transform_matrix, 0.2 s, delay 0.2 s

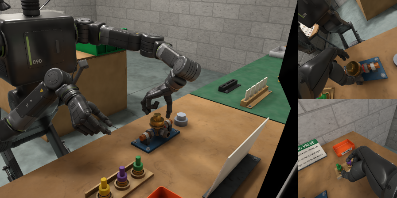R 499 -48 161, 54 54 -64, 71 -71 0, 19, tips 15 23 124, 15 70 125, 6 44 75, -10 40 66, -22 39 59. L 491 203 117, 0 0 -100, 96 27 0, 66, tips 15 -6 124, 24 -87 126, 7 -87 125, -10 -40 66, -21 -39 59. Base. Camera 1042 -486 563, -60 69 -40, 75 66 2
right matrix: 0.456 0.707 0.540 0.499 0.455 -0.707 0.542 -0.048 0.765 -0.001 -0.644 0.161; gripper: 0.019; thumb: 0.015 0.023 0.124; index: 0.015 0.070 0.125; middle: 0.006 0.044 0.075; ring: -0.010 0.040 0.066; little: -0.022 0.039 0.059
left matrix: -0.269 0.963 -0.002 0.491 0.963 0.269 0.002 0.203 0.003 -0.001 -1.000 0.117; gripper: 0.066; thumb: 0.015 -0.006 0.124; index: 0.024 -0.087 0.126; middle: 0.007 -0.087 0.125; ring: -0.010 -0.040 0.066; little: -0.021 -0.039 0.059
base: 0.000 0.000 0.000

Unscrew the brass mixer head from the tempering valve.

right matrix: 0.455 0.708 0.541 0.499 0.455 -0.707 0.542 -0.048 0.766 0.000 -0.643 0.161; middle: 0.006 0.043 0.074; ring: -0.010 0.040 0.067; little: -0.021 0.039 0.059
left matrix: -0.021 1.000 -0.002 0.491 1.000 0.021 0.003 0.203 0.003 -0.002 -1.000 0.087; little: -0.021 -0.039 0.060
